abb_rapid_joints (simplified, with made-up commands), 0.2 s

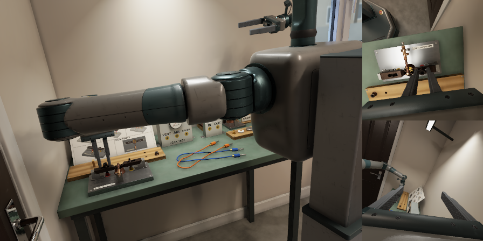R joints 59 40 6 110 -71 82 -24, 550 -245 562, 34 94 -7, 91 -30 28, 128. L joints 87 69 -94 93 -92 83 -167, 574 525 83, 0 0 -100, 18 98 0, 27. Torso joints 733. Base. Camera -408 618 546, 85 -41 -32, -46 -88 -10
T_ROB_R: MoveAbsJ [59.0,40.0,6.0,110.4,-70.6,82.0,-24.3], v10, fine, tool0;
T_ROB_R: g_MoveTo 128.0;
T_ROB_L: MoveAbsJ [87.1,69.4,-94.4,93.0,-91.6,82.6,-166.7], v10, fine, tool0;
T_ROB_L: g_MoveTo 26.7;
Set_torso [733.3];
Set_base [0.0,0.0,0.0];

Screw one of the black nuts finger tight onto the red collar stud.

T_ROB_L: MoveAbsJ [86.4,69.4,-93.5,92.9,-91.8,82.9,-139.7], v20, fine, tool0;
